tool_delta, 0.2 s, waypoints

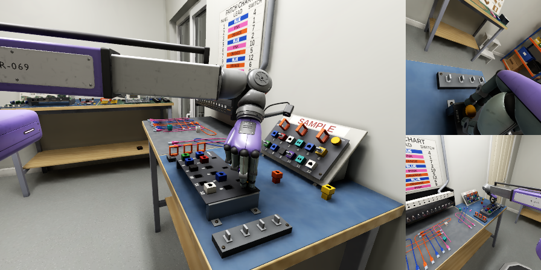R 106 222 385, 0 100 0, -33 0 -94, 16, tips 15 31 122, 25 63 123, 7 62 124, -8 28 66, -17 31 56. Base. Camera 285, 0 29 96, 100 -2 0

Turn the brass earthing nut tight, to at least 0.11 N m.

R500500500500501448501t500499500i500501500m500499500r500500499l501500499 B500501500
